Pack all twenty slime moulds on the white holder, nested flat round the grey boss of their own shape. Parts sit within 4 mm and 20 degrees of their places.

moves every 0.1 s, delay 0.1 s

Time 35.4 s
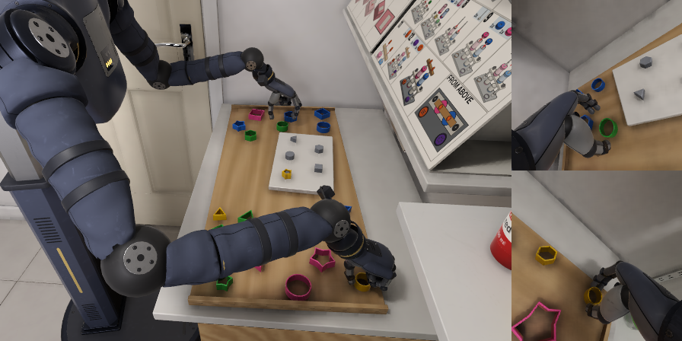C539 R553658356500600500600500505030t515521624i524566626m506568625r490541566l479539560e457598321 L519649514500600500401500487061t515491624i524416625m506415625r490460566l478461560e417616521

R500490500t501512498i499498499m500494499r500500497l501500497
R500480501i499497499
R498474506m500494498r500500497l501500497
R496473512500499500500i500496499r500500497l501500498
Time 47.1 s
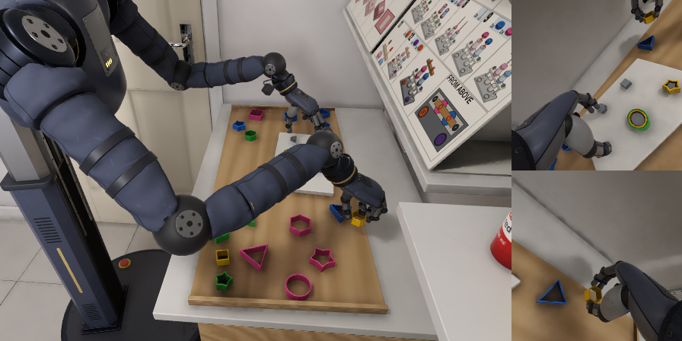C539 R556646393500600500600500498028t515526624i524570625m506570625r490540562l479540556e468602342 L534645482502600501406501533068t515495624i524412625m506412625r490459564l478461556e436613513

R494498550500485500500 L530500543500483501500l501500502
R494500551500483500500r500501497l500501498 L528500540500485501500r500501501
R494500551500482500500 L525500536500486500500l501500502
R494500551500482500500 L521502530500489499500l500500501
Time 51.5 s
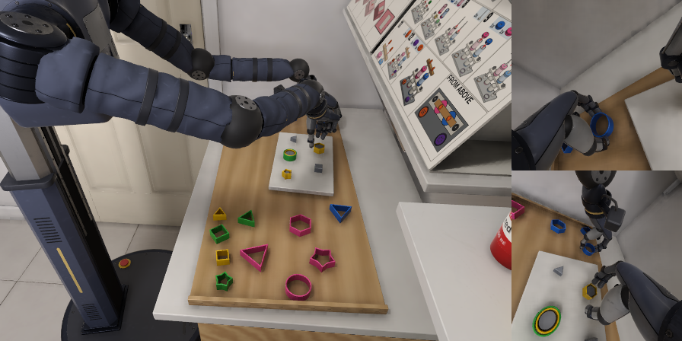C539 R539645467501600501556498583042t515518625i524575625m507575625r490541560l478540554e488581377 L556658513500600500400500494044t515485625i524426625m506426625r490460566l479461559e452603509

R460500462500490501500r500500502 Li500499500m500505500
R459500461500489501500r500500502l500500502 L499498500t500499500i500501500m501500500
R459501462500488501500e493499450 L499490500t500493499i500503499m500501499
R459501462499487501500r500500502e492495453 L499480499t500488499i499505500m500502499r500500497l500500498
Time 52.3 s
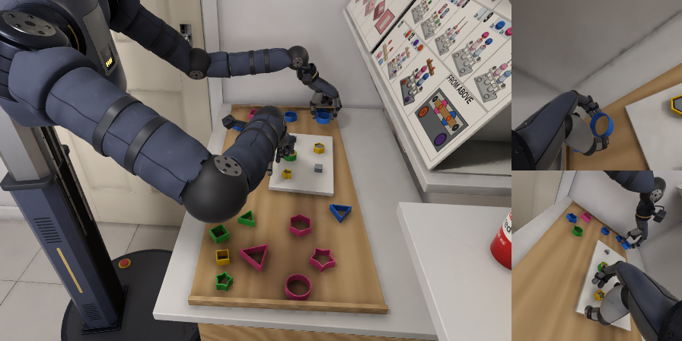C539 R505645436501600501526499596042t515518625i524575625m507575625r490541565l478540559e482581338 L553646509501600500400501497041t515483624i524426625m507427625r490460563l479461557e450603512

R459501462499487501500 L471497458499515501500t501488499r500500497l500500498
R459501462500488501500 L470499457500517500500m500505499r500500497l500500498
R461501464500490501500 L469500456500518500500
R465501467500491500500e480488471 L469500456499518500500t501487498r500499498l500499498
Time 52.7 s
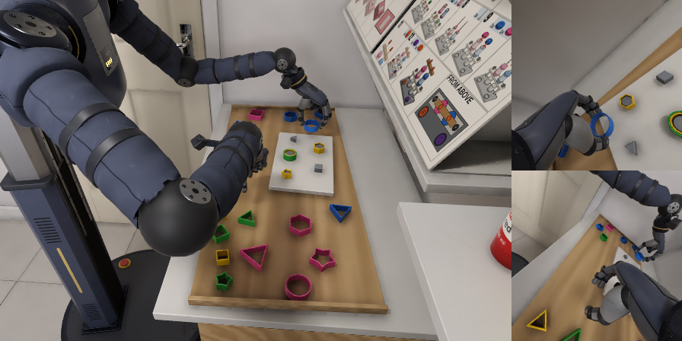C539 R485645417500600501506499600042t515518625i524575625m507575625r490541566l478540559e470576317 L538645488500600501403500523041t515483625i524427625m507428625r490460559l479460553e439611512

R470503471500492500500 L472501458499517501500
R476506477499494501500 L474501462500515501500
R484510485499496501500 L478502467500512500500r500499499l500499499
R490512491 L482504473499509500500
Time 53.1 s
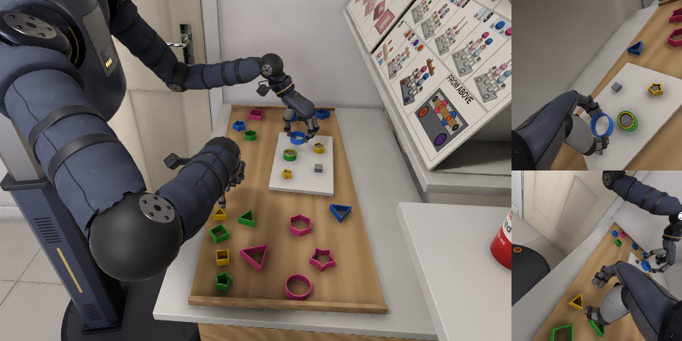C539 R475647407500600500497500600042t515518625i524575625m507575625r490541566l478540559e464573310 L528645473500600501410500543041t515483624i524427625m507428625r490459558l479459552e435614512

R496508496500499500500 L487505480499506501500
L491507487500504501500r499499499
L496506494
R500500500 L499502499499500500500
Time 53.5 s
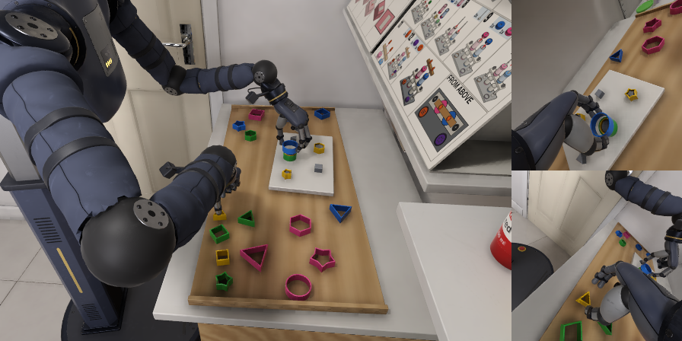C539 R473650406500600500496500600042t515518625i524575625m507575625r490541566l478540559e463573309 L522647465500600500414500550041t515483624i524427625m507428625r490458556l478459551e432616510

hold
hold
L500501501498500499500
L501502502497500497500
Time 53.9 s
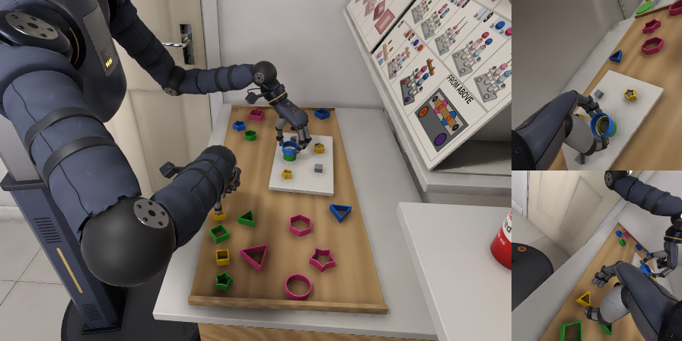C539 R473650406500600500496500600042t515518625i524575625m507575625r490541566l478540559e463573309 L522648465501600498414501550041t515483624i524427625m507428625r490458556l478459551e431617510

L501503502
L500503500
L500503499t502488498r500499499
L500504499
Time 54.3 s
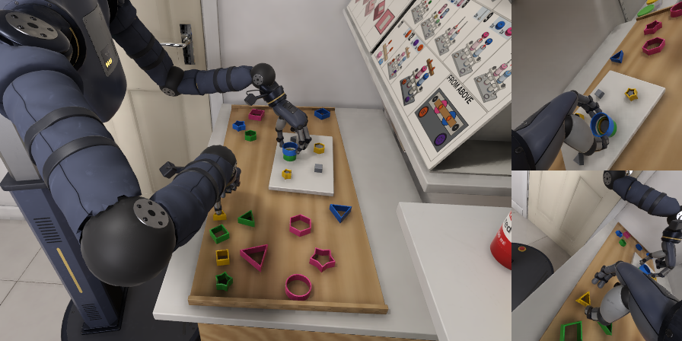C539 R473650406500600500496500600042t515518625i524575625m507575625r490541566l478540559e463573309 L523649466503600497414504550041t515483624i524427625m507428625r490458556l478459551e430617511

L500506500
L500508500
L500509500
L500509500
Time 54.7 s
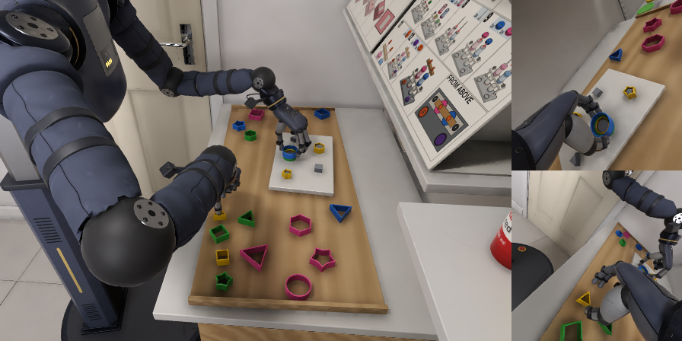C539 R473650406500600500496500600042t515518625i524575625m507575625r490541566l478540559e463573309 L523653466503600497414504550041t516483624i524427625m507428625r490457556l478458551e429618510

L500506500
L500504500
hold
hold
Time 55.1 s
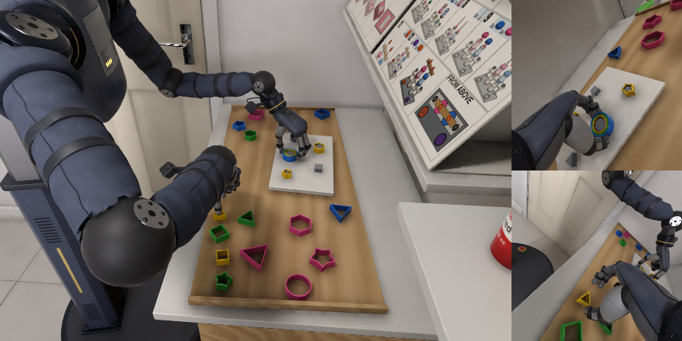C539 R473650406500600500496500600042t515518625i524575625m507575625r490541566l478540559e463573309 L523654466503600497414504550041t516483624i524427625m507428625r490457556l478458551e429618510

R500509500t500505500i500496500m500496500 L499500501t501491499i499505499m499504499
R500518500t500506500i500495500 Lt500497500i500502500m500502500
R500520500i500495500m500496500 L500500500t500501500i500499500m500499500
R500517500t500505500i500495500m500496500 L500498500t500502500i500498500m501498500
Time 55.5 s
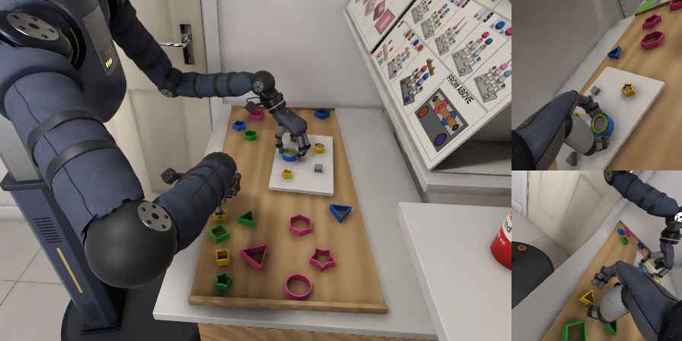C539 R473655406500600500496500600034t515522625i524571625m506572625r490541566l478540559e463575310 L523654466502600497414504550043t516484624i524426626m506427626r490457556l478458551e429618510

R500510500t500505500i500495500m500496500 L500491500t500503500i500497500m500497500
R500503500t500505500i500495500m500496500 L499482501t500504500i500496500m500496500
Rt500505500i500495500m500496500 L493479507500498500500i500495500m500494500r500502504l500501502
Rt500505500i500495500m500496500 L486481515500494500500t499501500r500501504l501502505
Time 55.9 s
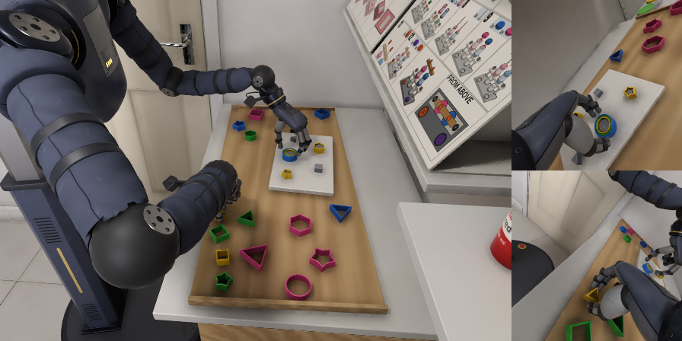C539 R473659406500600500496500600022t515528625i524565625m506567625r490541566l478540559e463577311 L522648467503600497413504549052t516488624i524421626m507422626r490458557l478459552e428617512

Rt500505500i500495500m500496500 L477489524500489501500t499499500r500502507l500501504
Rt500501500i500495500m500496500 L470496533500485501500
Ri499500499m500495500 L466499537501482501500t500499500i499500500r500500503l500500502
R500498500i499500499m500495500 L466500537501481502500r500500502
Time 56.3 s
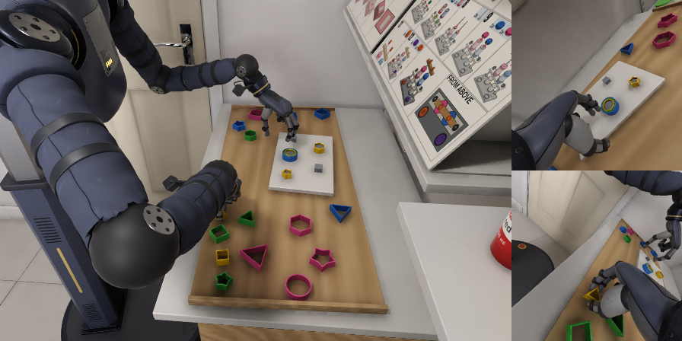C539 R473658406500600500496500600017t515529625i524561626m506563626r490541566l478540559e463577311 L509645480502600498404503529053t515487624i524419625m507420626r490460563l478460556e414618518

R500491500m500494500 L468501534501482502500r500500502
R501482501i500501500m500494499 L470501531501483502500r500500502l500500502
R503474504m500493499 L475503527501486501500r500500502
R506472509500501500500t500505499m500498499 L480506523501490501500
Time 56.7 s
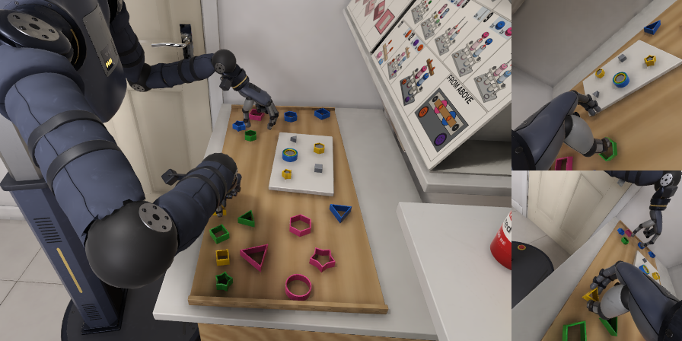C539 R474653406500600500496500600017t515528625i524562625m507559626r490541566l478540559e463576310 L497645493501600499400501506053t515487624i523419625m507420626r490459565l478460558e402618521

R514480522500504501500t500510498i499497500m500498499l501500499 L486510516501493501500l501500501
R522490534500506501500t501514496i499494499m500497498r500500497l501500497e524507526 L492512509501496501500
R527496541500508500500t501514496i499493498m499494497e526511534 L497509504l501501501
R528498543500510500500t500509498i499494498m499495498r500500497e523514537 L500503501500499500500
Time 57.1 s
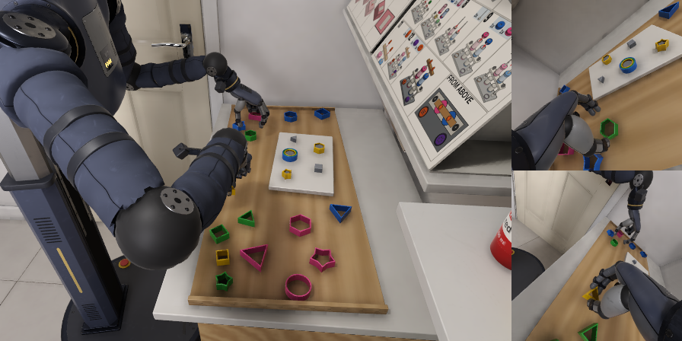C539 R481645417500600500503500600014t516531625i524563626m507559626r490541564l479540558e469575315 L492649499500600500400500497053t515487624i523419625m507420626r490460566l479460559e393618522

R527499543500511500500t500509498r500500497l500500498e520515538
R527500542500512499500t500510497m500494497l500500498e517515539 L499500499
R528500543500512499500t500512496r500500497l501501498
R528500543500512499500i499494498r500500497l501501498
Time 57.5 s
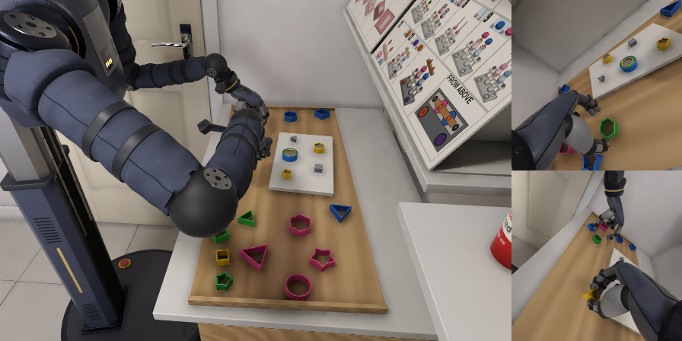C539 R494645436499600500520500598013t516531625i524562625m506558626r490541561l479540555e478581332 L492649499500600500400500496053t515487624i523419625m507420626r490460566l479461560e392618522

R528500543500513499500l500501498
R528500543500513499500r500501497l500500498
R528500543501512499500l500500498
R528500543501512499500
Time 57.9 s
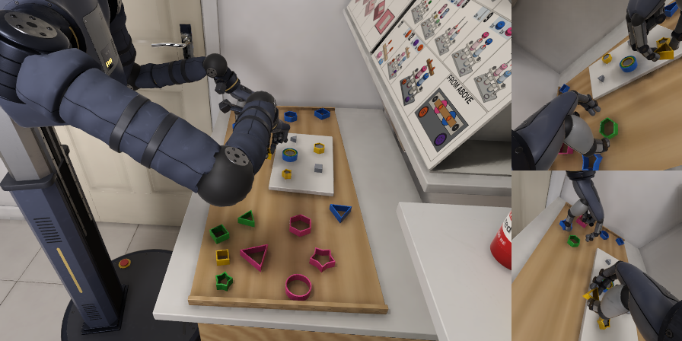C539 R506645456500600500538500592013t515531624i524562625m506558625r490541557l479541552e484586352 L492650499500600500400500496053t515487624i523419625m507420626r490460566l479461560e392618522

R528500543500512499500e504500549
R528500542500511499500t499512497r499501499l500501499e502496550
R526500539500510499500e499496548
R523501535500508499500e497494545
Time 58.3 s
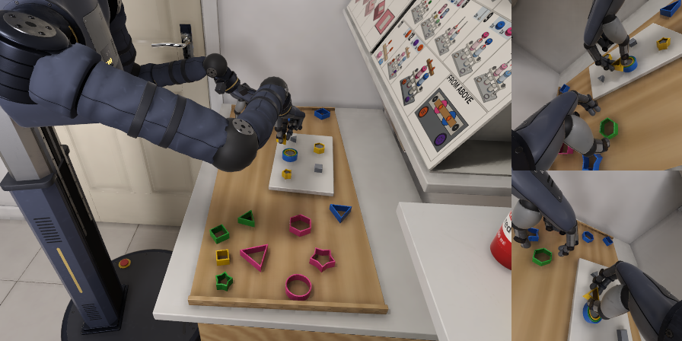C539 R519645475499600500554501584013t515531624i524562625m506558625r490542556l478541551e485587374 L492650499500600500400500496053t515487624i523419625m507420626r490460566l479461560e392618522

R520503530500506499500e497488540
R517504524500505499500e496488535
R513507516501504499500e494495526
R507510510501503499500
